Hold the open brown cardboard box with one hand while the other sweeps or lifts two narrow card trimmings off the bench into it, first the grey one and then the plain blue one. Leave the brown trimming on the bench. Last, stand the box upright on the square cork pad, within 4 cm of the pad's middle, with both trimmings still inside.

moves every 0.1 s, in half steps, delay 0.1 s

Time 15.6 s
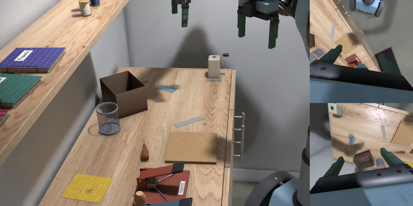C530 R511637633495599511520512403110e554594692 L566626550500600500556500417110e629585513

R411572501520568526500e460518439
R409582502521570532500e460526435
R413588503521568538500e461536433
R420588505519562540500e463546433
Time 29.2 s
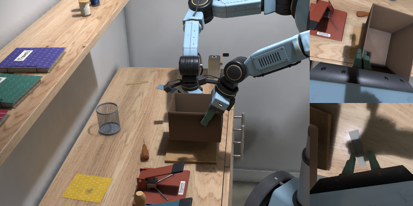C530 R519720597500600500458500591037e536636664 L525691543454588509520500598002e615610515

R505506495
R506508493
R505510497
R502512500
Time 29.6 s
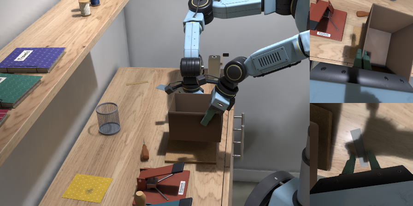C530 R521722596500600500458500591037e536637663 L525691543454588509520500598002e615610515

R500512500
R500510500
R500500500
hold
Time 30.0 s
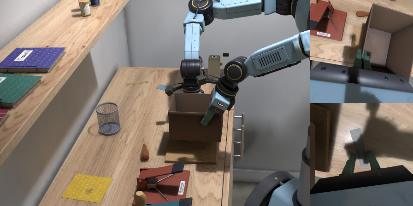C530 R521723596500600500458501591037e536637663 L525691543454588509520500598002e615610515

hold
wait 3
R500508500
R500516500
hold
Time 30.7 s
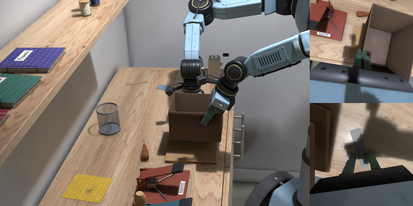C530 R521723596500600499458501591037e536638663 L525690543454588509520500598002e615610515

R500518500
hold
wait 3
R500518500500502502500
hold
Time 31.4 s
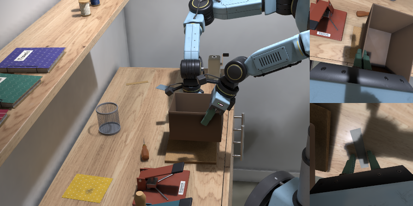C530 R521723596501600499458501591037e536638663 L525690543453588509520500598002e615610515

hold
R500518502500500500497
hold
hold
